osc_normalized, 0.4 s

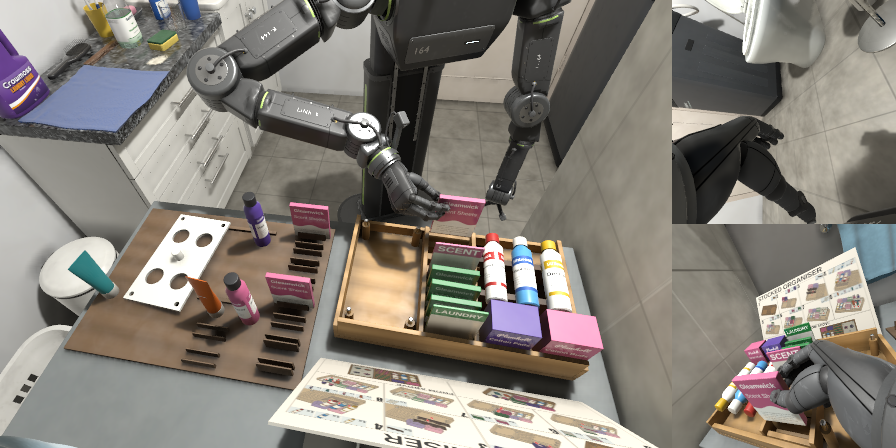R 461 -144 920, 40 82 -41, 90 -43 1, 6, tips 13 30 104, 20 48 105, 5 49 105, -8 34 48, -18 34 44. L 83 318 391, -47 -15 -87, 25 -97 3, 81, tips 13 10 103, 18 -89 104, 3 -90 105, -11 -90 102, -24 -88 86. Base. Camera 853 -417 1428, -62 12 -78, 24 97 -4

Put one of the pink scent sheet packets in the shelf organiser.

[-0.001, 0.000, -0.008, 0.020, 0.003, -0.014, 1.00, 0.000, 0.000, 0.000, 0.000, 0.000, 0.000, 0.000, 0.000, 0.000, 0.000, 0.000, 0.000, 0.000, 0.000, 0.000, 0.000, 0.000, 0.000, 0.000, 0.000, 0.000, -1.00, 0.000, 0.000, 0.000, 0.000, 0.000, 0.000, 0.000, 0.000, 0.000, 0.000, 0.000, 0.000, 0.000, 0.000, 0.000, 0.000, 0.000, 0.000]
